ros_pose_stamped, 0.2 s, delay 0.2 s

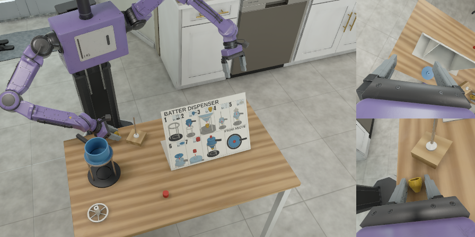R 414 -75 780, 9 66 -74, 99 -14 0, 46. L 597 518 1071, 49 -3 -87, 5 -100 6, 94. Base. Camera 1548 -392 2132, -58 35 -74, 52 85 0
right_pose: {position: {x: 0.4144, y: -0.0750, z: 0.7799}, orientation: {x: -0.703, y: -0.614, z: -0.272, w: 0.234}}
right_gripper: {position: 0.0457}
left_pose: {position: {x: 0.5968, y: 0.5179, z: 1.0709}, orientation: {x: 0.966, y: 0.032, z: 0.254, w: 0.024}}
left_gripper: {position: 0.0940}
base: {forward: 0.0000, left: 0.0000, turn_left: 0.000}

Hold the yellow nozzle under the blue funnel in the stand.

right_pose: {position: {x: 0.4150, y: -0.0804, z: 0.7770}, orientation: {x: -0.725, y: -0.644, z: -0.184, w: 0.161}}
left_pose: {position: {x: 0.5968, y: 0.5179, z: 1.0708}, orientation: {x: 0.966, y: 0.032, z: 0.254, w: 0.024}}
